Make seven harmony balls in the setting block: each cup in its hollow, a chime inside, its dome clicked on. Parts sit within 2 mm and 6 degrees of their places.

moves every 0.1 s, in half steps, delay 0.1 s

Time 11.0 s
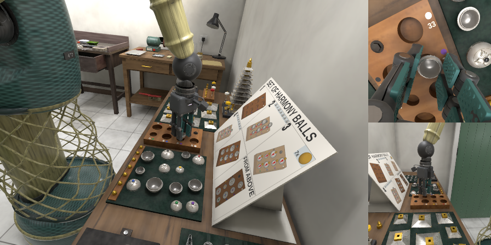C532 R504592385500600500424500435029e449427379

hold
hold
hold
R500510500
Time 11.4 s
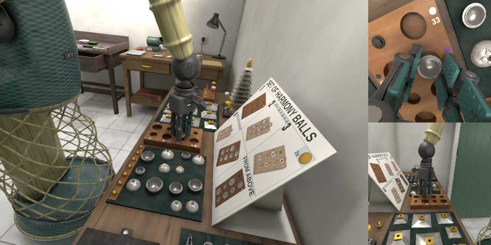C532 R504592386500600500425500434029e449427378

R502518499
R502518499
R502512499500500500510
R500506500500500500505
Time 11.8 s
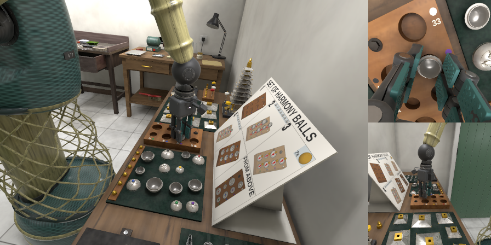C532 R504596386500600500425500434029e451429379

hold
hold
hold
hold
R500488500500498500500
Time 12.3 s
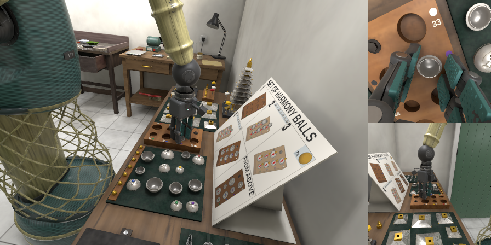C532 R504596386500600500425500434035e452430378

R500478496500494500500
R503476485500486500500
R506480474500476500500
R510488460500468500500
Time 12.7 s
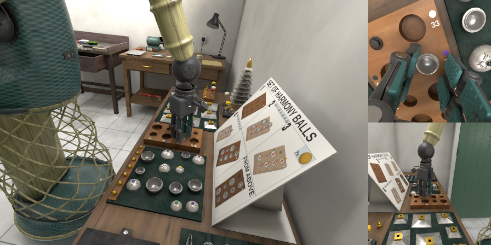C532 R504593384500600500428500430035e450428376

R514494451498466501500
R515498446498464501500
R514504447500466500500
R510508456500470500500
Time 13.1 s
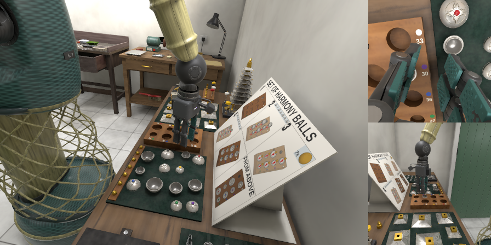C532 R507591374500600500449500414035e448428364

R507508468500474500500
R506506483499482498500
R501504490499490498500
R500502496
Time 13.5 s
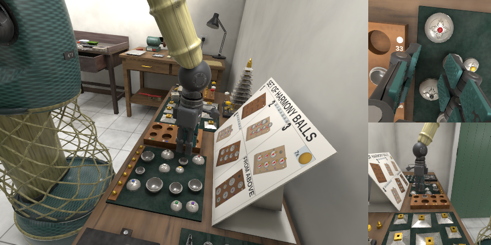C532 R509593367500600500466500406035e449431354

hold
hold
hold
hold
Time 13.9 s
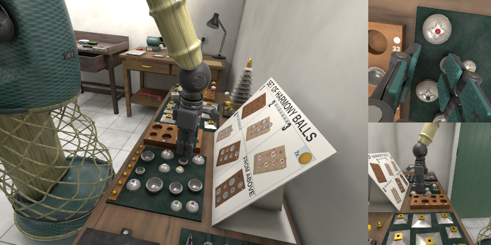C532 R509593366500600500468500405035e449431354

R500490500500500500518e493496492
R500478500500500500540e487488489
R498458501500500500540
R498444501500500500540
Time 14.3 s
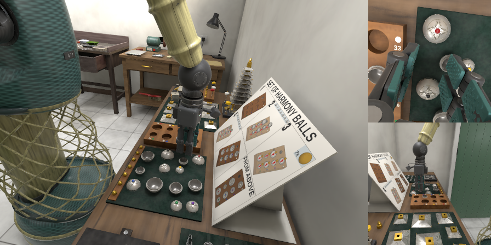C532 R509591366500600500468500405049e447430353

R500440500500500500517
R500448500
R500462500
R501476502
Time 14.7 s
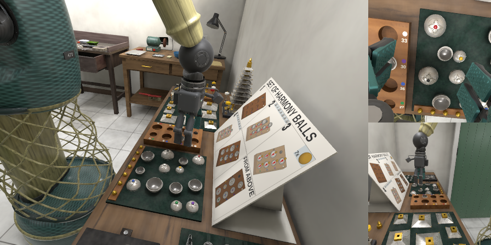C532 R509579366500600500468500405090e440423352

R499488503
hold
hold
hold
R500506500500502500500
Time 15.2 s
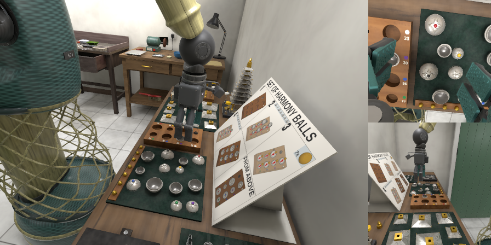C532 R509576366500600500468500405090e438421352

R499514498500506500492
R498516497500516500500
R498516497500526500482
R498516497500532500500
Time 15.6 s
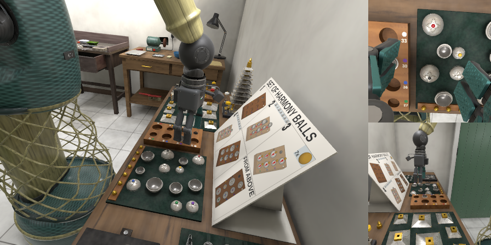C532 R509579365500600500457500410071e440422354

R498518497500534500484
R498518497500536500500
R497518495500536500484e513508520
R498518497500534500500e513508518
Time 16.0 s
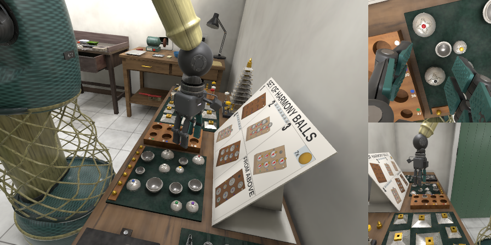C532 R508583364500600500437500423052e442423358

R496520497500534500491e514508522
R498518497500536500500e514508522
R498518497500536500500e513508523
R498516497500536500500e512510521
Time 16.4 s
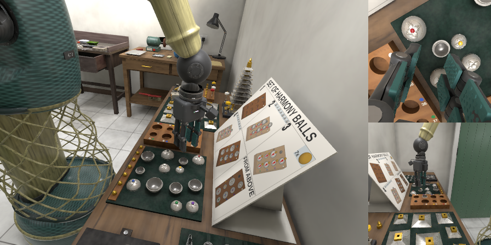C532 R508587363500600500416500445034e446426364

R498516497500536500500e512508521
R498514497500534500500e512508521
R497514499500534500500e512508521
R497512499500536500500e509508520
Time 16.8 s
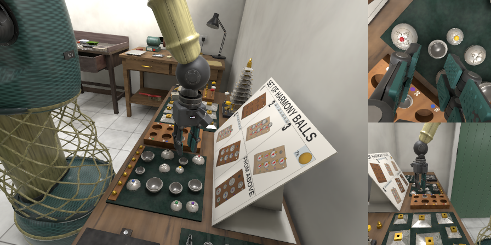C532 R507590363500600500406500467034e448427367

R498510497500534500500e509506520
R499508498500530500500e507506517
R500506500500524500500e505504513
R500504500500516500500
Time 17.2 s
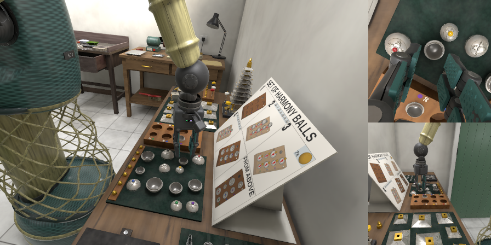C532 R507593362500600500400500491034e450429371

R499502498500510500500
hold
R498500501500502500500
hold
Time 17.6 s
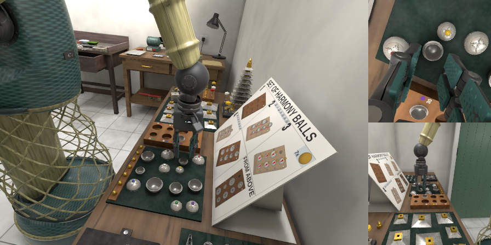C532 R507593362500600500400500498034e451429373

hold
R500518500
R500532500
R500530500
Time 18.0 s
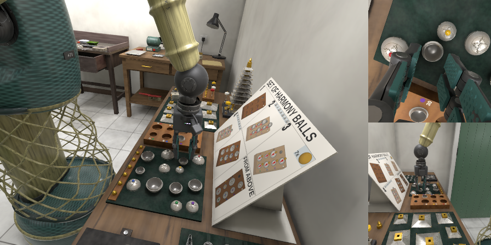C532 R507596362499600500400499498034e451430373

R500516500
hold
hold
R500500500499500498491
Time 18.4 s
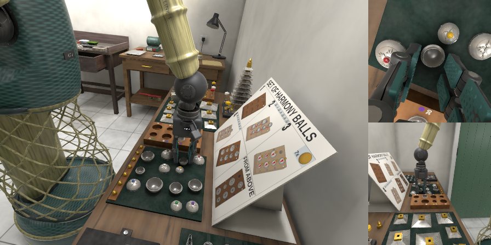C532 R507599362500600500400500498034e454433372

hold
hold
hold
hold
R500500500500500500495
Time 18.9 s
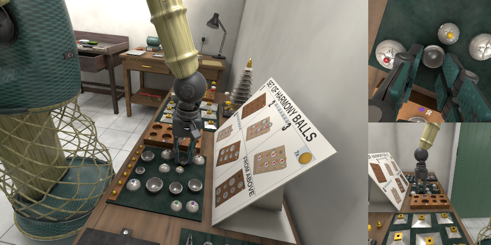C532 R507599362500600500400500498029e454433373

hold
hold
R500488500
R499474503500498500500
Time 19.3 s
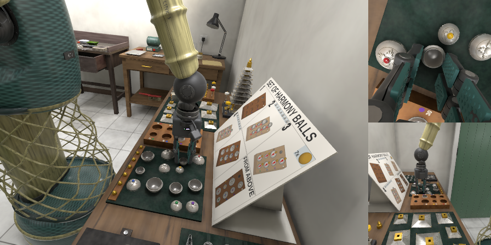C532 R507599362500600500400500498029e454433372

R493460508500494500500
R485456515498488501500
R470468528499478503500
R459482541501468502500
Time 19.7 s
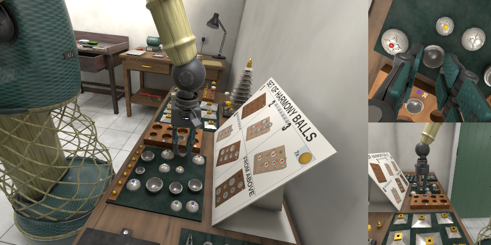C532 R503590366500600500401500488029e448426375

R448492550500466500500
R441494558500466500500
R436500566500464500500
R433504565501466502500e484484520
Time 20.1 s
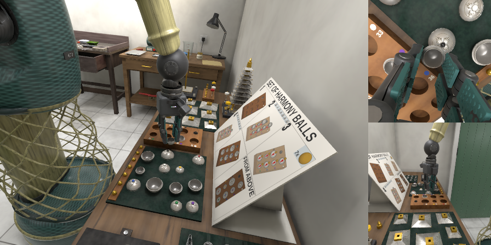C532 R493589376501600500406500465029e444421378

R436510561501466502500e490490519
R444510555501466502500e494494522
R456510543501472502500e496498518
R469508531500476500500e500500512
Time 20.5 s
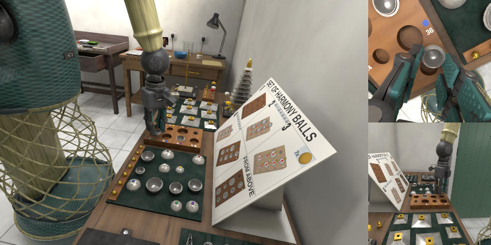C532 R479591389500600500418500442029e441419384

R481508520500484500500e501502506
R488506511501492502500e503502505
Re503502501
hold
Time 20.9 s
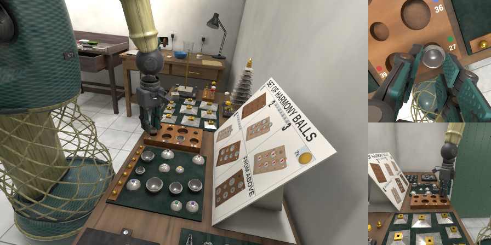C532 R476592393500600500425500434029e441419387

R500500500
hold
R500502500
R501510502
R503518501
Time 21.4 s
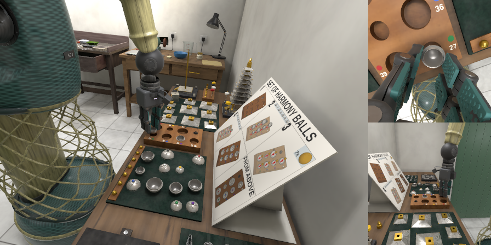C532 R476592393499600500425500434029e441419387

R502518499
R500512500500500500510
R498506501499500498505
hold
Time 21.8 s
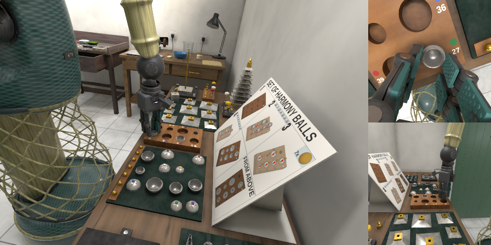C532 R476596393499600500425500434029e444422387

R500498500500500500500
hold
R500500500
hold
